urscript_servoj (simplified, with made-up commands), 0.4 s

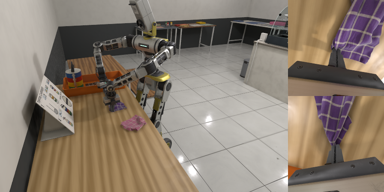R joints 80 39 -111 96 86 -52 -33, 438 -126 28, 3 25 -97, 100 0 3, 2. L joints 78 11 -109 50 101 -64 -72, 543 80 14, -4 -11 -99, -94 33 0, 1. Torso joints 450. Base. Camera 1225 1047 760, -64 -60 -48, -68 73 0
right: servoj([1.4046, 0.6765, -1.9309, 1.6711, 1.5029, -0.8990, -0.5774])
right: rq_move(250)
left: servoj([1.3588, 0.1858, -1.8966, 0.8704, 1.7679, -1.1237, -1.2576])
left: rq_move(252)
set_torso([0.450])
set_base([0.000, 0.000, 0.0000])

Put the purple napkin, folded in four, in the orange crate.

right: servoj([1.4110, 0.6728, -1.9327, 1.6814, 1.4805, -0.9091, -0.4904])
right: rq_move(246)
left: servoj([1.3674, 0.1940, -1.8954, 0.8909, 1.7649, -1.1280, -1.2542])
left: rq_move(255)
set_base([0.000, 0.000, -0.0002])
